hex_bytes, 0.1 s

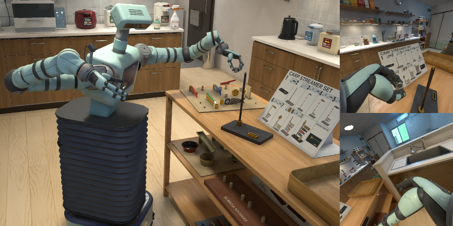R -150 389 1128, 85 40 35, 28 21 -94, 81, tips 13 -10 103, 18 89 104, 3 90 105. L 343 457 1673, 6 74 -67, -100 0 -10, 13, tips 13 -26 104, 20 -51 105, 6 -53 105. Base. Camera 732, 1 39 92, 100 -3 0

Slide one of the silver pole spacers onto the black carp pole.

80080080080080080000080080080080080080080080080092A7E181C7CB7F1813FFF800800800800800800800800800800800800
